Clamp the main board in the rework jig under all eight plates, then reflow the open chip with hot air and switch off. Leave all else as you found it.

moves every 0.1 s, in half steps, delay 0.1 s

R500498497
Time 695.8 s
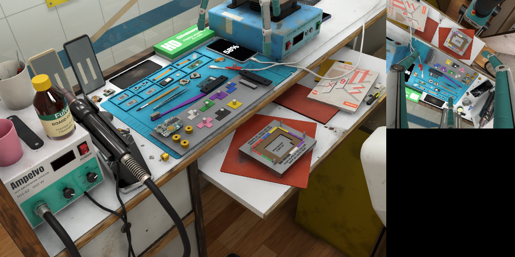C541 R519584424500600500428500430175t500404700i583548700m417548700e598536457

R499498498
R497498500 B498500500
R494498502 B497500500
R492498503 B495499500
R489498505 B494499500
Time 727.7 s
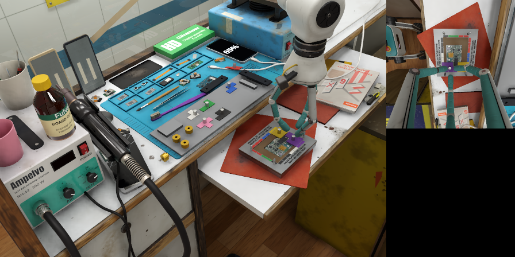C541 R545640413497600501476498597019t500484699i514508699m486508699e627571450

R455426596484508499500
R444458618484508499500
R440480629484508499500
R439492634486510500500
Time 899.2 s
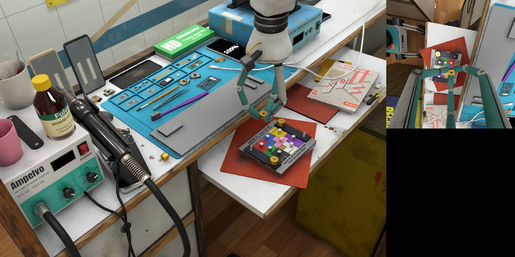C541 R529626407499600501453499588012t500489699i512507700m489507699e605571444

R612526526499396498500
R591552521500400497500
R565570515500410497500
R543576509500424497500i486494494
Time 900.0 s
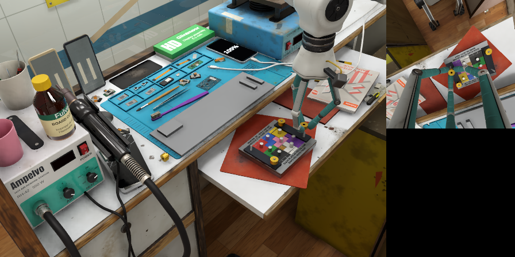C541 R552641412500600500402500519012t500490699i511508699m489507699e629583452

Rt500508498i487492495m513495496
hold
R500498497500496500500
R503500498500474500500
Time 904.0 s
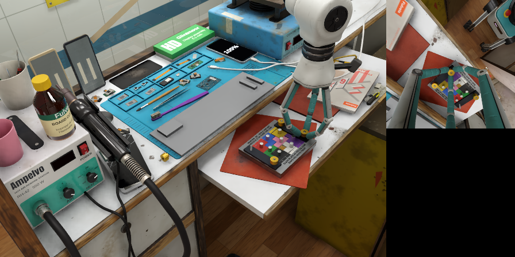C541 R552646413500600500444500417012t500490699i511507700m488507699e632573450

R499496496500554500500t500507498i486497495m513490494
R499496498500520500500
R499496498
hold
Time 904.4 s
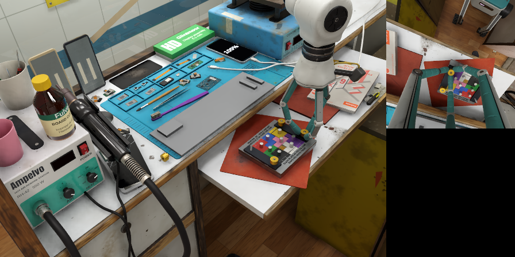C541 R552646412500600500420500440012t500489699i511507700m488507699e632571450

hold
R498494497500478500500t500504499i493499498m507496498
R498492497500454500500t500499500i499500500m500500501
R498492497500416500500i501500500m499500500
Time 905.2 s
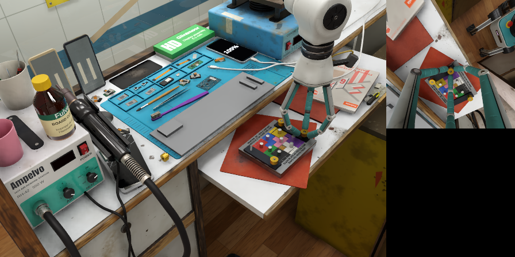C541 R552645412500600500478500403018t500486699i513508700m486508699e632573450

R500498497500352500500m499501500e501520504
R500498497500352500500
R500498497500350500500
R500498497500350500500e500518503
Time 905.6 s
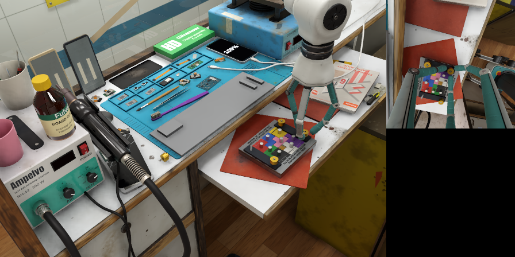C541 R552645412501600500558500419024t500481700i516509700m484509699e631575451

R499498498500350500500
R500496497500352500500
R500498497500352500500e502516503
R500498497500352500500
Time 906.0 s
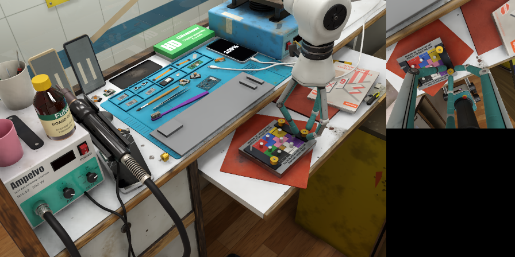C541 R552645412501600500600499491024t500481700i516509700m484509699e631578451

R500498497500350500500
R500498497500350500500
R499498498500350500500e502518503
R499496498500352500500
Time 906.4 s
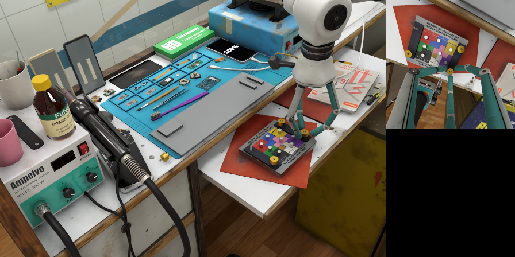C541 R552645412500600500572499570024t500481700i516509700m484509699e630581452

R500496497500352500500e500508500
R500498497500350500500
R500498497499350498500
R500498497499350498500
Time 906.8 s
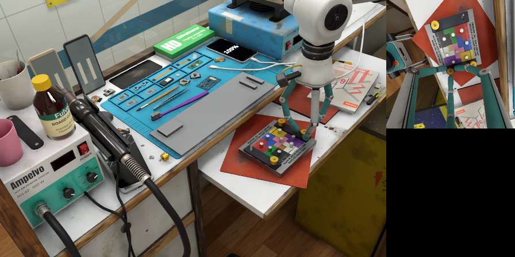C541 R552645412500600500495500600024t500481700i516509700m484509699e630582452

R499498498499352498500e501514502
R499498498500352500500
R500498497500352500500
R500500497500350500500
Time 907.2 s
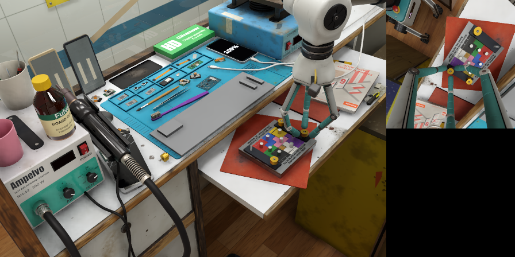C541 R552645412500600500421500562024t500481700i516509700m484509699e630584452

R500504497500358500500e501514502
R500502497500398500500
R500500497500444500500
hold
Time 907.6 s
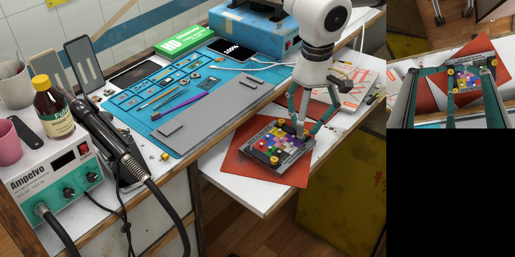C541 R552645412500600500400500494024t500481700i516509700m484509699e629586452

hold
hold
hold
R499498498500522500500t500505500i496497500m504498500
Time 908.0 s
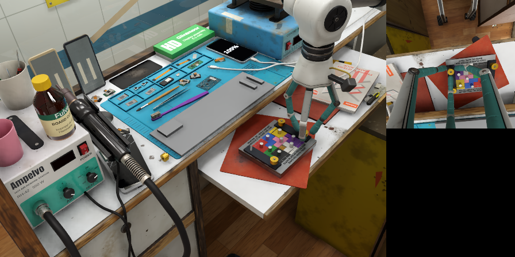C541 R552645412500600500401500489024t500481700i516509700m484509699e629586452

R499498498500548500500
R499498496500586500500t500504500m504498500
R499498496502616499500t500504499i494497498m504497499e503494500
R500498497502638499500t500508497i489495496m508495497
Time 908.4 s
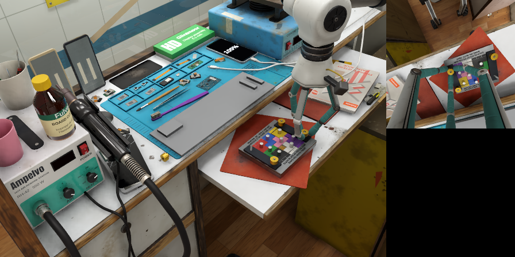C541 R552646412500600500402500520016t500486700i513506700m488507699e629586452

R499498498502646499500t500508497i488495496m509494496
R499496498501650502500t500506497i489497496e507492500
R499496498501650502500t500506498i488497496
R502496499501650502500t500508497i487496495m510492496
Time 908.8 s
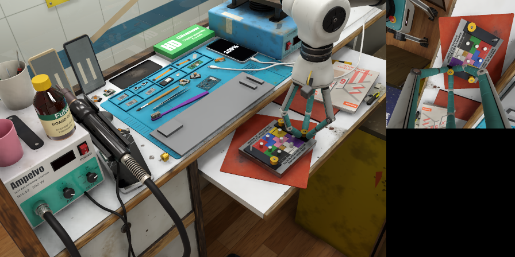C541 R552646412501600500448500586013t500487699i512505699m489507699e629585452

R502496499501650502500t500510497i485495495m512492495e506488498
R500496497500650500500
R500496497500650500500m512492495
R500496497500650500500m512491495e504490499
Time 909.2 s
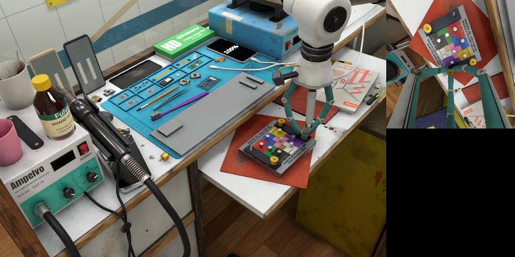C541 R552646412500600500531500595012t500488699i511505699m489507699e630582452

R500496497500650500500i485496494
R500496497502650499500
R500496497502650499500t500508498i486497495m511492495e504488499
R500496497502650499500t500509497i485496494m513491494
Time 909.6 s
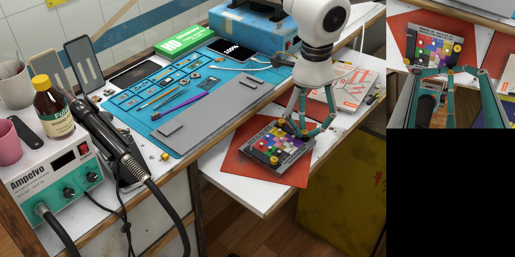C541 R552646412501600500592500538012t500488699i511505699m489507699e630581452

R500496497503650500500
R500496497501650502500e506488498
R500496497501650502500
R500496497501652502500
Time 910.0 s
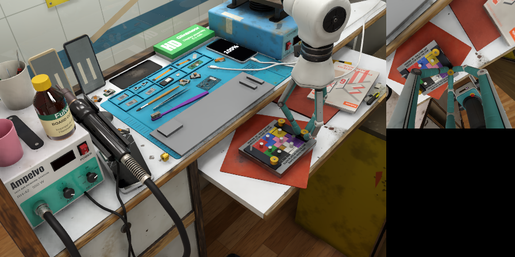C541 R552646412500600500589500455012t500488699i511506699m489507699e631578451

R499496496500652500500t500507498i487497496m512492495e503488498
R499496496500650500500t500508497i485496495m514491494
R499496496500650500500
R499496496500650500500e502484496
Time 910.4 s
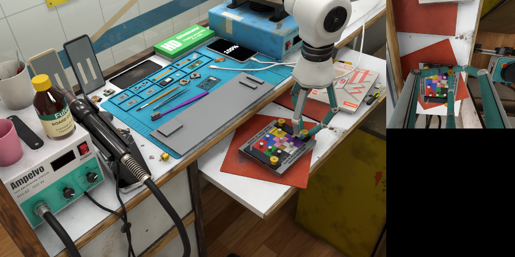C541 R552646412500600500524500403012t500488699i511506699m489507699e631576451

R499496498500650500500
R499496498502650499500
R499496498502642499500
R499496498500602500500
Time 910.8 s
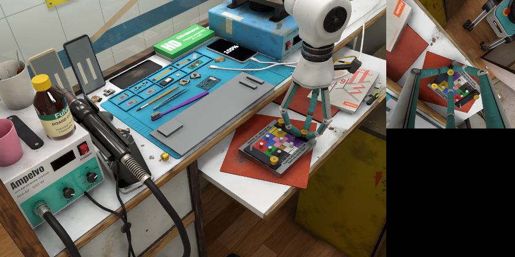C541 R552646412500600500451500413012t500488698i511506699m489507699e632573450

R499496498501556502500
R499496498501522502500
hold
hold
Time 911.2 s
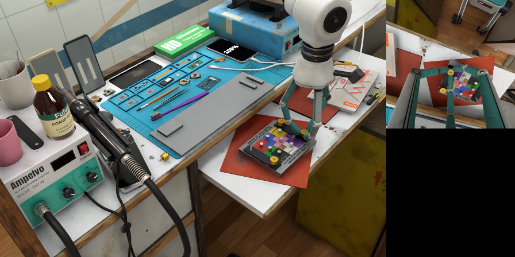C541 R552646412500600500418500443012t500488698i511506699m489507699e632572450

hold
R499494498500478500500t500504499i492498498m507495498
R499492498500452500500t500499500i500500501m500500501
R499490498500414500500i501500500m499501500e501508502
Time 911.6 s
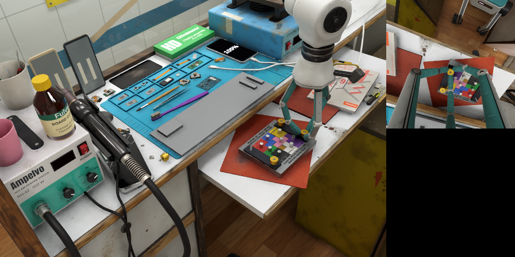C541 R552646412500600500421500439013t500487699i511506700m488507699e632572450

R499490498500382500500t500499499i501500499m499501499e501510502
R500494497500362500500t500499500i501501499m498501499e498512501
R500498497500352500500t500498500i501501500m498501500
R500500497500350500500t500499500i501501500m499501500
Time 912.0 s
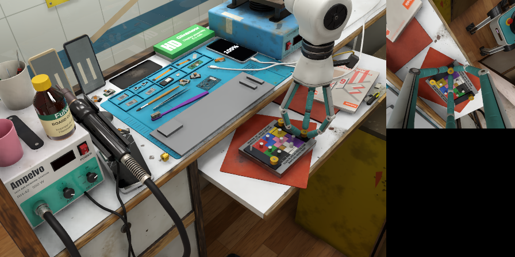C541 R552644412500600500474500403018t500485698i513508699m487508699e632573450

R500498497500350500500i501501500
R500496497502350499500t500499501i502501500m499501501e501518504
R500496497502350499500t500498501
R500498497500350500500m499500501
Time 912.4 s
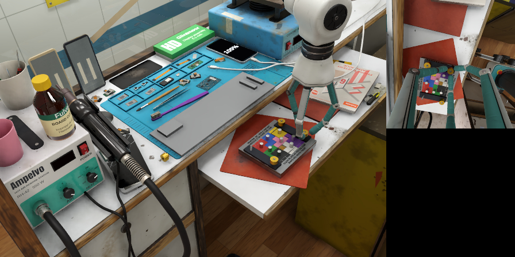C541 R552645412500600500557500418021t500484699i515509699m485509699e631576451

R500498497500350500500t500499500m499500500e502518503
R502498499500350500500t500499500
R499496498500348500500
R500498497500348500500e498514501
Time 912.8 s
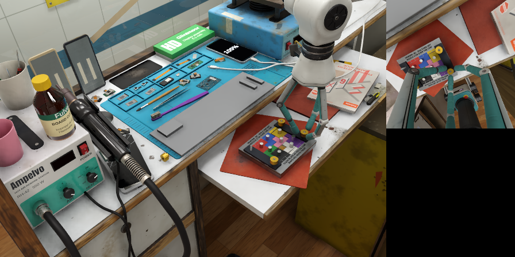C541 R552645412500600500599500489023t500482699i515509700m484509700e631578451

R499500498500350500500
R500498497500350500500
R500496497500350500500
R500498497500350500500e498518501
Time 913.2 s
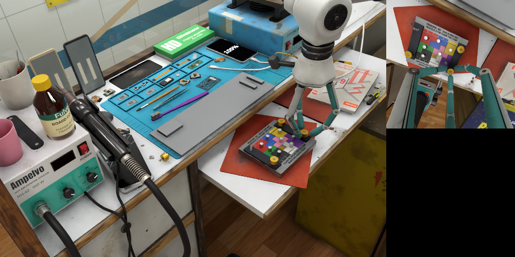C541 R552645412500600500573500569024t500482699i515509700m484509700e630581452

R500498497500350500500
R500496497500350500500e500508500
R500498497499350498500
R499498498499350498500
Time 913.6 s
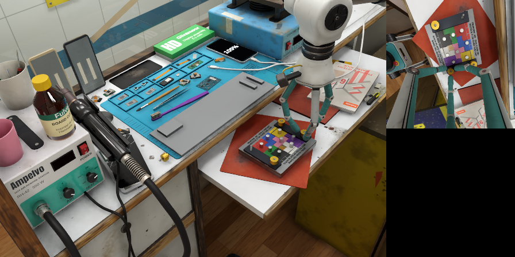C541 R552645412500600500495500600024t500482699i516509700m484509700e630583452

R499498498500348500500
R499498498500348500500e501514502
R500498497500348500500
R500500497500350500500
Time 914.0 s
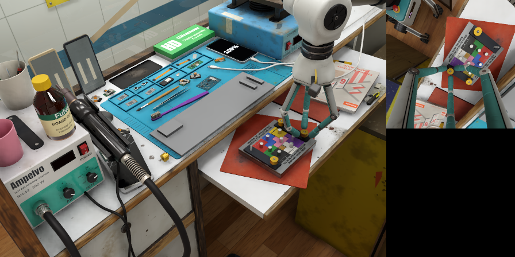C541 R552645412500600500421500561024t500482699i515509700m484509700e629585452

R500504497500358500500e501514502
R500502497500398500500
R500500497500444500500
hold
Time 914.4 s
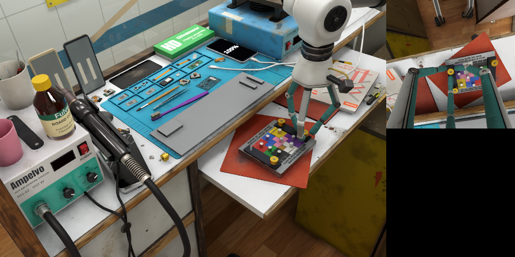C541 R552645412500600500400500493024t500482699i516509700m484509700e629587452

hold
hold
hold
R500498497500522500500t500504500i496498500m504497500
R499498496500546500500
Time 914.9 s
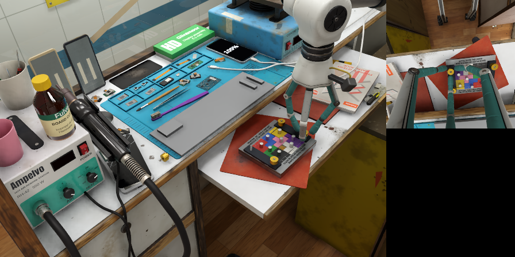C541 R552645412500600500401500488024t500482699i515509700m484509700e629587452

R499498496502586499500t500501500i499500500m501500500
R499498498502616499500t500504499i494497498m506497498e502494499
R499498498502638499500t500509497i489493496m511494496
R500498497501646502500t500511496i485491494m515491494
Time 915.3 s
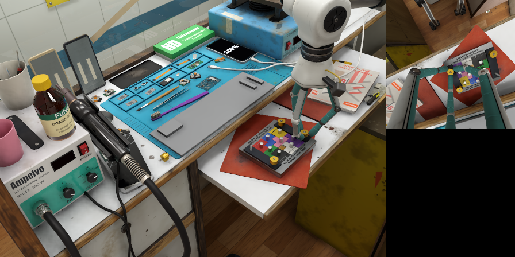C541 R552646412501600500404501527016t500486699i512507699m488507699e629586452

R500498497501650502500t500511496m512491494e507492500
R500496497501650502500t500510497
R500496497500650500500m511490495
R500496497500650500500i486493495e507490500
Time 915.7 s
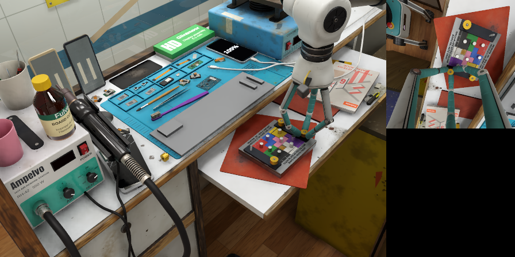C541 R552646412500600500457500590012t500487698i511506699m490507698e630584452

R500496497500650500500
R500496497503650500500
R500498497503650500500
R499498496501650502500e503488498
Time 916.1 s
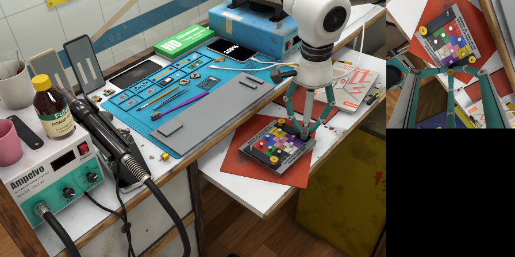C541 R552646412501600500540500592012t500487699i510506699m490507699e630582452

R499496496501650502500
R499496498500650500500
R499498498500650500500
R499496498500650500500e504490499
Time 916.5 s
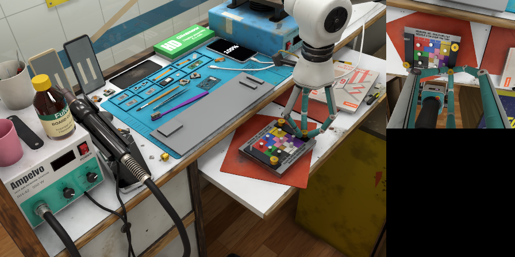C541 R552646412500600500596500529012t500487699i510507699m490507699e630580452

R500496497501650502500i488491495m511489495
R499496498501652502500
R499496498500652500500e503488498
R499496498500650500500
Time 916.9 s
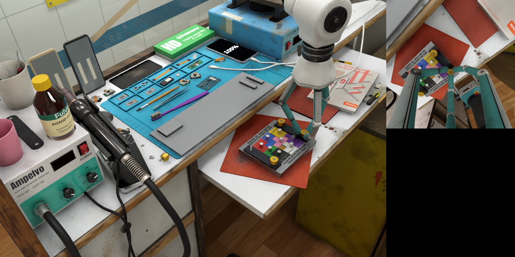C541 R552646412500600500585500447012t500487699i510506699m490507699e631578451

R499496498502650499500
R499496498502650499500e503486498
R499496498500650500500
R499496498501650502500
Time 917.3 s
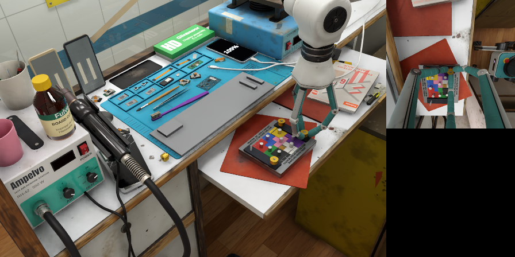C541 R552646412500600500514500401012t500487699i511506699m490507699e631576451

R502498499501650502500e508486497
R502496499500644500500
R502496499500604500500
hold
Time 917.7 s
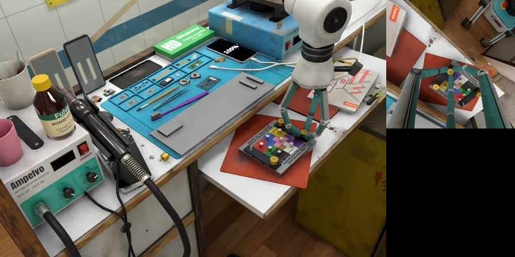C541 R552646412500600500435500424012t500487699i511506699m490507699e632573450

hold
R500496497i486492494m510489495
hold
hold
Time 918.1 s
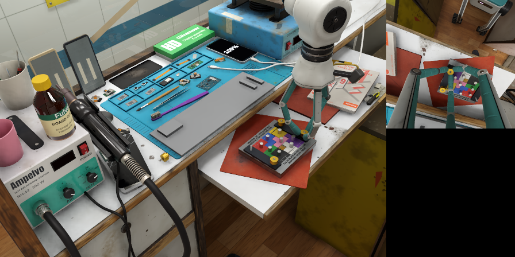C541 R552646412500600500418500442012t500487699i511506699m490507699e632572450

R500494497500478500500t500505498i493496497m505494497
R500492497500454500500t500501500i501500500m500501500
R502492499500414500500t500499500m500501500
R499492498502384499500t500499500i502500500m499501500e501514504
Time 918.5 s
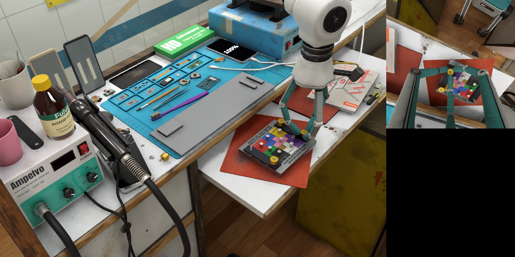C541 R552646412500600500424500435014t500486699i511507699m488506699e632573450

R499494498502362499500t500498500i502500500m499501500e498516504
R499496498500354500500t500498500i502501500m499501500
R500498497500350500500e500516503
R500498497500350500500t500499500i502501500m498501500
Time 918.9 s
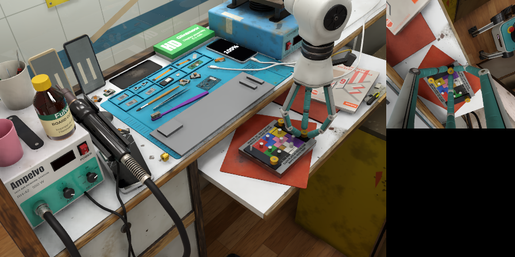C541 R551645412500600500486500401019t500484699i514508699m487508699e631575451

R500496497500350500500t500499500m498501500
R500496497500350500500t500499500
R500498497500350500500m499500500e500516503
R500498497500350500500t500499500m499500500
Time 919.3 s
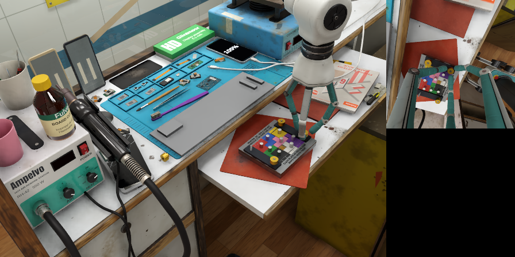C541 R552645412500600500566500425023t500483699i515509699m485509699e631578451

R500498497500350500500
R500498497500350500500
R500498497500350500500e501514502
R499498498500350500500
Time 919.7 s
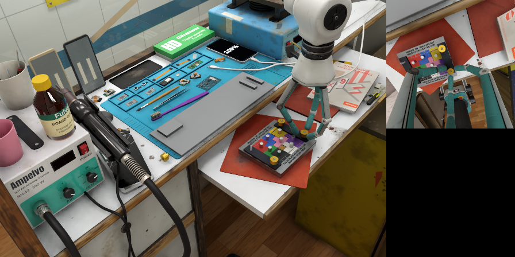C541 R552645412500600500600500501024t500482699i515509699m484509699e630580452

R500496497500350500500
R500498497500350500500
R500498497500350500500e501514502
R500498497500350500500
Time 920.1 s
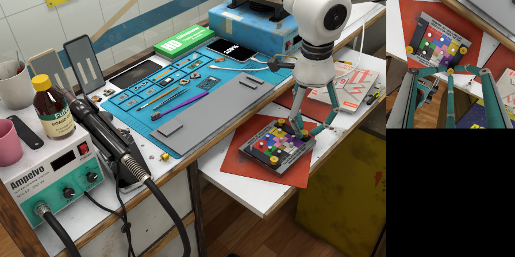C541 R552645412500600500564500577024t500482699i515509699m484509699e630582452

R500498497500350500500
R499498498500350500500e501514502
R499498498500350500500
R499496498500350500500
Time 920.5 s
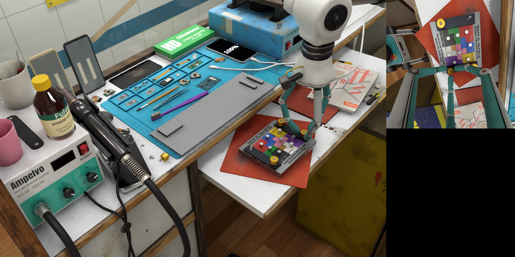C541 R552645412500600500484500599024t500482699i515509699m484509699e630584452

R499498496500350500500e501514502
R500500497499350498500
R500502497499350498500
R500502497500358500500e500514500
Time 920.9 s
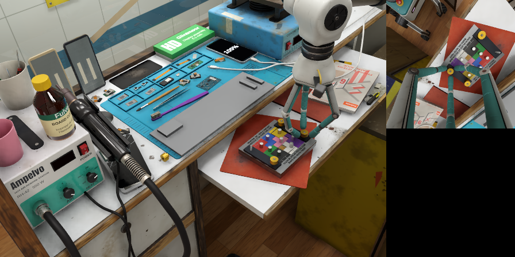C541 R552645412500600500415500552024t500482699i515509699m484509699e629586452

R500502497500398500500
R500500497500444500500
hold
hold
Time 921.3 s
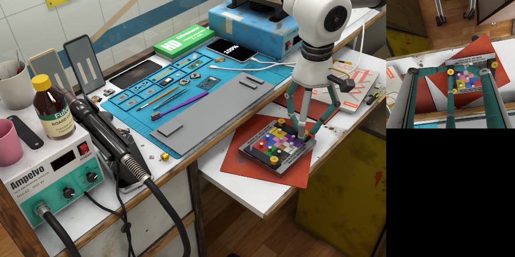C541 R552645412500600500400500490024t500482699i515509699m484509699e629587452

hold
hold
R500498497501522502500t500504500i496498500m504498500
R500498497501546502500
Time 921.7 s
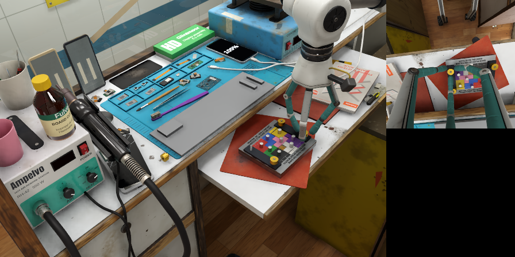C541 R552646412501600500401500488023t500482699i515509699m484509699e629587452

R500498497501584502500t500504500m504498500
R499498498502616499500i497498499m503498499e503494500
R499498498500636500500t500505498i492495497m507495497
R500498497500646500500t500509497i487493495m512492495
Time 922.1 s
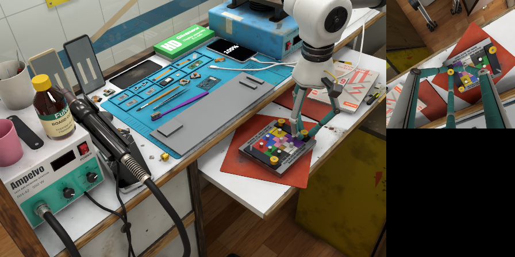C541 R552646412500600500407500537015t500486699i512507699m488508699e629587452

R500496497500648500500t500510497i486493495m512492495e504492499
R499496496500648500500t500509497i487494495
R499496496500648500500
R499496496501648502500e504490499
